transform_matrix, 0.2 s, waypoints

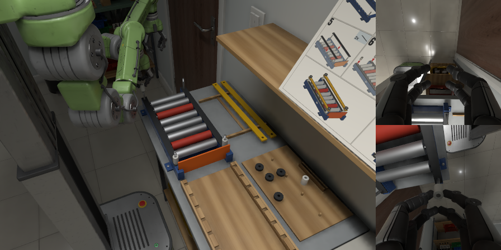R 290 251 136, 4 22 -98, -98 18 0, 14, tips 18 -14 146, 18 15 146, -18 5 143, -18 -7 143. L 433 493 151, 0 0 -100, 100 -1 0, 31, tips 18 23 147, 18 -23 147, -18 -23 147, -18 23 147. Base. Camera 118 -758 799, 25 69 -68, 92 -39 -5
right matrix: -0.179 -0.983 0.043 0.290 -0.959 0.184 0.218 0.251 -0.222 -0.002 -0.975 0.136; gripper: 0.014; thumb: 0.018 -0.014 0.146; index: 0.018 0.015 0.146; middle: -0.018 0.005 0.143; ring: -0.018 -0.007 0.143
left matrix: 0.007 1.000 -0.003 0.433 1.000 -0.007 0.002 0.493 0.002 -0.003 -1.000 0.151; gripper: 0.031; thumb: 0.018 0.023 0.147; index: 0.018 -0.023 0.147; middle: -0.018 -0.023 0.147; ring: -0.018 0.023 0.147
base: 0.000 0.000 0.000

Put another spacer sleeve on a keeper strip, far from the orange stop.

right matrix: -0.187 -0.982 0.037 0.290 -0.957 0.191 0.219 0.251 -0.222 0.006 -0.975 0.132; gripper: 0.001; thumb: 0.019 -0.003 0.142; index: 0.020 -0.002 0.139; middle: -0.018 0.000 0.140; ring: -0.018 0.000 0.140
left gripper: 0.030; thumb: 0.018 0.024 0.147
base: 0.000 0.000 -0.001
